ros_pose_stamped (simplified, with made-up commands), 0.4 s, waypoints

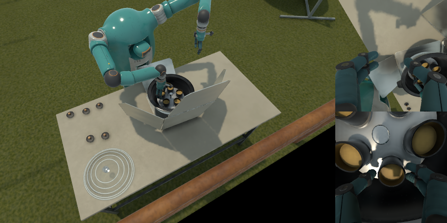R 407 -23 119, 2 0 -100, 49 -87 1, 59, tips 0 -39 146, 12 37 147, -12 37 147. L 386 312 333, 0 0 -100, 82 -58 -1, 51, tips 0 35 146, 12 -33 147, -12 -34 147. Base. Camera 1067 -485 1185, -41 32 -85, 62 79 0
right_pose: {position: {x: 0.4068, y: -0.0232, z: 0.1195}, orientation: {x: 0.967, y: 0.255, z: 0.008, w: 0.001}}
right_gripper: {position: 0.0591}
right_thumb: {thumb_x: 0.0000, thumb_y: -0.0389, thumb_z: 0.1458}
right_index: {index_x: 0.0115, index_y: 0.0373, index_z: 0.1468}
right_middle: {middle_x: -0.0115, middle_y: 0.0373, middle_z: 0.1469}
left_pose: {position: {x: 0.3861, y: 0.3125, z: 0.3328}, orientation: {x: -0.888, y: -0.460, z: 0.001, w: 0.003}}
left_gripper: {position: 0.0512}
left_thumb: {thumb_x: 0.0000, thumb_y: 0.0349, thumb_z: 0.1456}
left_index: {index_x: 0.0115, index_y: -0.0334, index_z: 0.1469}
left_middle: {middle_x: -0.0115, middle_y: -0.0336, middle_z: 0.1468}
base: {forward: 0.0000, left: 0.0000, turn_left: 0.000}

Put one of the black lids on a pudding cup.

right_pose: {position: {x: 0.4061, y: -0.0239, z: 0.1330}, orientation: {x: 0.967, y: 0.255, z: 0.008, w: 0.001}}
right_gripper: {position: 0.0624}
right_thumb: {thumb_x: 0.0000, thumb_y: -0.0409, thumb_z: 0.1458}
right_index: {index_x: 0.0115, index_y: 0.0393, index_z: 0.1468}
right_middle: {middle_x: -0.0115, middle_y: 0.0393, middle_z: 0.1468}
left_pose: {position: {x: 0.3859, y: 0.3124, z: 0.3325}, orientation: {x: -0.888, y: -0.460, z: 0.001, w: 0.003}}
left_gripper: {position: 0.0517}
left_thumb: {thumb_x: 0.0000, thumb_y: 0.0346, thumb_z: 0.1458}
left_index: {index_x: 0.0115, index_y: -0.0337, index_z: 0.1469}
left_middle: {middle_x: -0.0115, middle_y: -0.0339, middle_z: 0.1469}
base: {forward: 0.0000, left: 0.0001, turn_left: 0.000}
